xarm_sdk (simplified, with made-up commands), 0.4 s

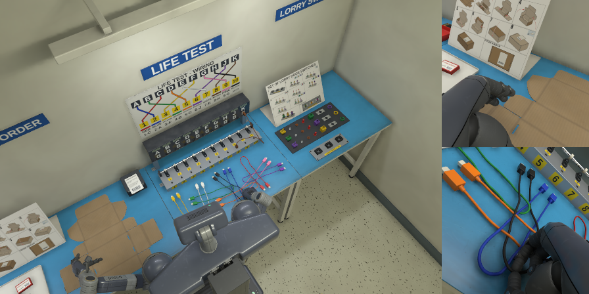R 298 -377 -1, 0 -1 -100, 100 6 0, 0, tips 18 36 105, 20 49 107, 6 44 65, -10 41 58, -21 40 52. L 408 500 180, 49 -42 -77, -65 -76 0, 96, tips 15 12 123, 21 -106 124, 4 -106 125, -13 -107 122, -28 -104 102. Base. Camera -357 116 1855, 48 -25 -84, -53 -85 -5
right.set_servo_cartesian([297.6, -376.9, -1.3, 179.9, 0.3, 93.5])
right.set_gripper_position(0)
right.move_thumb(17.6, 35.8, 105.5)
right.move_index(19.6, 49.0, 106.6)
right.move_middle(6.4, 43.6, 64.7)
right.move_ring(-9.8, 40.6, 57.5)
right.move_little(-21.3, 40.1, 52.4)
left.set_servo_cartesian([408.0, 500.1, 180.1, 179.8, -39.8, -40.1])
left.set_gripper_position(850)
left.move_thumb(15.0, 12.0, 123.1)
left.move_index(21.1, -105.7, 124.2)
left.move_middle(4.0, -106.2, 125.3)
left.move_ring(-12.6, -106.9, 121.5)
left.move_little(-28.2, -104.4, 102.2)
base.move(0.0, 0.0, 0.0)

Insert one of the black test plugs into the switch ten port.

right.set_servo_cartesian([297.0, -378.5, 54.5, 179.4, 0.4, 93.5])
right.set_gripper_position(2)
right.move_thumb(18.6, 45.8, 101.5)
right.move_index(21.6, 40.0, 101.6)
right.move_middle(6.4, 44.6, 62.7)
right.move_ring(-9.8, 42.0, 56.0)
right.move_little(-21.5, 41.6, 50.9)
left.set_servo_cartesian([408.1, 500.3, 180.0, 179.8, -39.8, -40.1])
